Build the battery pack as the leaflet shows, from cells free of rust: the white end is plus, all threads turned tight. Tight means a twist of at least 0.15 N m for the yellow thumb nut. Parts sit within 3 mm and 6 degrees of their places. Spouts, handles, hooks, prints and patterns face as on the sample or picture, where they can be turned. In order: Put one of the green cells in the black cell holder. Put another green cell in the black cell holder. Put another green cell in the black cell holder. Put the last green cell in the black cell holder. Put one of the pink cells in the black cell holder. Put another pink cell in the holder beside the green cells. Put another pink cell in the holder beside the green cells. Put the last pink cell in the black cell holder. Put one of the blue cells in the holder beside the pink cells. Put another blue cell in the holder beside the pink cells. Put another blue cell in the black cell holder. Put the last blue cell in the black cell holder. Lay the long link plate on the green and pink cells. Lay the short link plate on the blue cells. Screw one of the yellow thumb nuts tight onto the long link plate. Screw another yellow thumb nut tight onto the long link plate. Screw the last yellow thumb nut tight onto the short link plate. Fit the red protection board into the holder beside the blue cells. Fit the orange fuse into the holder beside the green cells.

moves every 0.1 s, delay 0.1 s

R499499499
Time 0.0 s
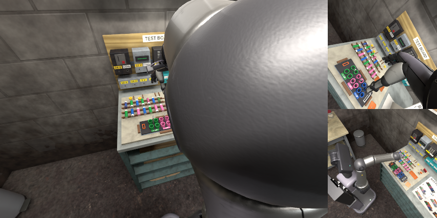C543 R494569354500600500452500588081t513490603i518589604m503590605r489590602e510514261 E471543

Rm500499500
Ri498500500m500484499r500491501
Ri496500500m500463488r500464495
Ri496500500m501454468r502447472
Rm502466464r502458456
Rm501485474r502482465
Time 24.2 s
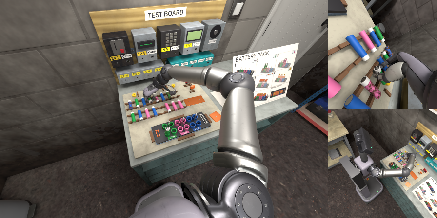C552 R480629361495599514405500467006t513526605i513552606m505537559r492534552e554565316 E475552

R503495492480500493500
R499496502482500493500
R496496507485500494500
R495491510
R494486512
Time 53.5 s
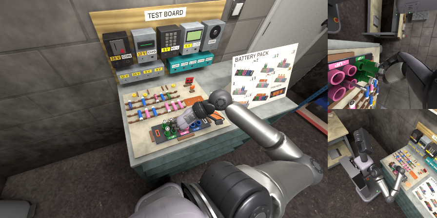C552 R511614313458581542428499430006t511526604i513552605m506537557r491535550e597600268 E475552

R499504500502500503500
R499508499503500505500
R500517499503500505500
R500522499
R500519499
hold
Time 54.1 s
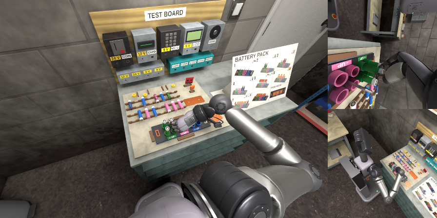C552 R511617313455578544429498430006t511526604i513552605m506537557r491535550e596603264 E475552

hold
hold
hold
hold
R499500500t500503499i500497499
Rt500499500i500499500
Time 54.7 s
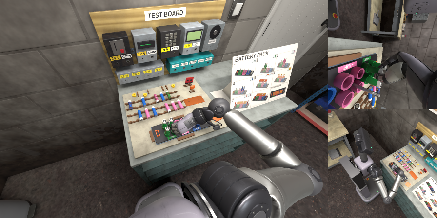C552 R511620313455577544429498430006t511526604i513552605m506537557r491535550e596604262 E475552

Rt500499500i500502500
Rt500498500i500503500
R499500500t500498500
hold
Rt501500500i500502500m500500502r500499502
R499499500m500499503r500499504
R499492500t501500500
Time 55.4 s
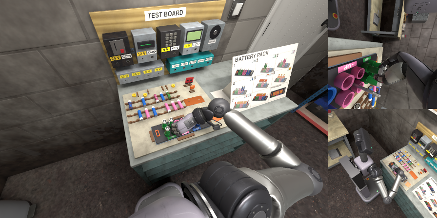C552 R511621313455577544429498430011t511523604i513555605m506536558r492534552e596604262 E475552

R498479500m500500502r500500503
R497468506497501498500t501501500i500498500m500501503
R495463516492504495500t501505499i500494499m500501501r500500499
R493468529487507491500t501501500i500498500m500501501r500500501
R490480541483510489500t500504499i500496499m500500499r500500499
